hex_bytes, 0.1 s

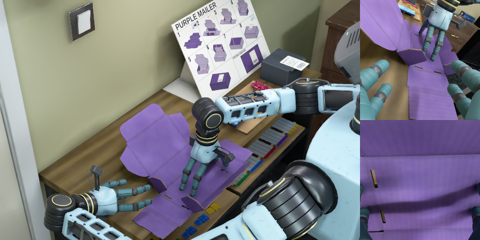R 77 1072 1146, 0 100 0, -63 0 -78, 112, tips 18 -78 124, 19 78 123, -19 79 124, -19 -78 123. L -111 1001 1009, 72 31 62, 69 -38 -61, 80, tips 19 48 131, 19 -48 131, -19 -48 131, -19 48 131. Base. Camera 1879, 0 61 80, 100 -1 0

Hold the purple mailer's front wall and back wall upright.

80080080080080080000080080080080080080080080080080080080080080080080080080048C800800800800800800800800800800800800800800800
